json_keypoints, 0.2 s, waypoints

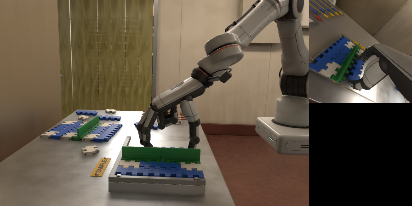R 591 466 52, 0 0 -100, 100 1 0, 94, tips 21 8 177, 33 124 178, 9 124 178, -14 60 79, -31 59 72. Base. Camera 605 1213 315, 4 -98 -19, -100 -5 2
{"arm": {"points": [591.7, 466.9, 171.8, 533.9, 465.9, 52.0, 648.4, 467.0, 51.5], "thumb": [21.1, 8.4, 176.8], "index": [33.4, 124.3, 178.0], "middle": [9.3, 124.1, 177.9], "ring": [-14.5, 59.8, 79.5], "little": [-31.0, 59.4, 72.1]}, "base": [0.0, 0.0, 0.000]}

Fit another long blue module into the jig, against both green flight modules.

{"arm": {"points": [591.4, 467.1, 166.5, 541.3, 465.6, 46.4, 641.9, 466.6, 46.6], "thumb": [22.2, 23.4, 176.7], "index": [33.3, 116.5, 178.1], "middle": [9.2, 116.3, 177.3], "ring": [-14.8, 60.3, 79.1], "little": [-30.3, 59.3, 72.0]}, "base": [-0.2, 0.1, 0.000]}
